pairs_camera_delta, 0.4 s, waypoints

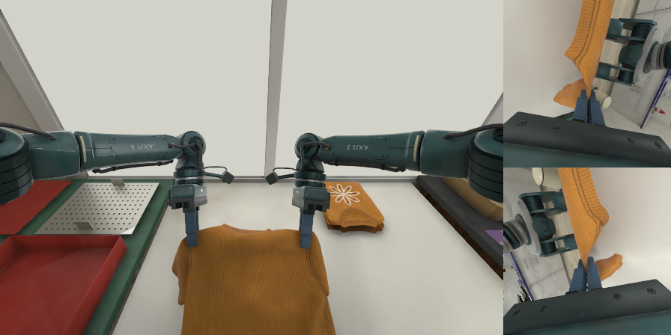R 116 163 484, -10 99 -8, -3 8 100, 4. L -128 159 483, 8 99 -9, -3 -9 -100, 3. Base. Head 0 35. Camera 1357, 0 -82 -57

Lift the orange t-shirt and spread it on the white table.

R: position x=+12 y=+24 z=+48 rotation rx=+4.8 ry=+23.9 rz=-6.5 grip=+2 | L: position x=+15 y=-1 z=+30 rotation rx=+5.4 ry=-6.7 rz=+0.1 grip=+2 | base forward=+0 left=+0 turn_left=+0.0
